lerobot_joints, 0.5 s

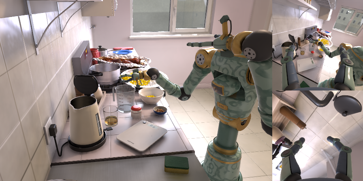R joints 0 26 25 126 10 -52 -27, 410 -386 1165, 92 -37 -13, 35 62 71, 43, tips 0 -31 97, 0 23 96. L joints 72 34 -11 90 -54 86 -106, 368 119 1434, -7 -100 -7, -99 5 16, 83, tips 0 50 96, 0 -49 97. Torso joints 514. Camera 826 558 1531, -44 -81 -39, -88 47 -1
{"right_j1.pos": 0.5, "right_j2.pos": 25.7, "right_j3.pos": 24.6, "right_j4.pos": 126.2, "right_j5.pos": 9.5, "right_j6.pos": -51.7, "right_j7.pos": -27.5, "right_grip.pos": 52, "right_thumb_x.pos": 0.0, "right_thumb_y.pos": -30.9, "right_thumb_z.pos": 96.9, "right_index_x.pos": 0.0, "right_index_y.pos": 23.5, "right_index_z.pos": 96.4, "left_j1.pos": 72.5, "left_j2.pos": 34.1, "left_j3.pos": -11.0, "left_j4.pos": 90.3, "left_j5.pos": -53.7, "left_j6.pos": 86.0, "left_j7.pos": -106.3, "left_grip.pos": 100, "left_thumb_x.pos": 0.0, "left_thumb_y.pos": 49.7, "left_thumb_z.pos": 96.4, "left_index_x.pos": 0.0, "left_index_y.pos": -49.4, "left_index_z.pos": 96.7, "t1.pos": 514.0}

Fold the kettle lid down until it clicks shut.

{"right_j1.pos": 21.9, "right_j2.pos": 17.8, "right_j3.pos": 15.5, "right_j4.pos": 111.3, "right_j5.pos": 6.6, "right_j6.pos": -46.6, "right_j7.pos": -19.7, "right_grip.pos": 55, "right_thumb_x.pos": 0.0, "right_thumb_y.pos": -28.9, "right_thumb_z.pos": 96.4, "right_index_x.pos": 0.0, "right_index_y.pos": 28.0, "right_index_z.pos": 97.0, "left_j1.pos": 72.4, "left_j2.pos": 34.2, "left_j3.pos": -10.9, "left_j4.pos": 90.5, "left_j5.pos": -53.7, "left_j6.pos": 86.0, "left_j7.pos": -106.2, "left_grip.pos": 100, "left_thumb_x.pos": 0.0, "left_thumb_y.pos": 49.7, "left_thumb_z.pos": 96.4, "left_index_x.pos": 0.0, "left_index_y.pos": -49.4, "left_index_z.pos": 96.7, "t1.pos": 514.0}
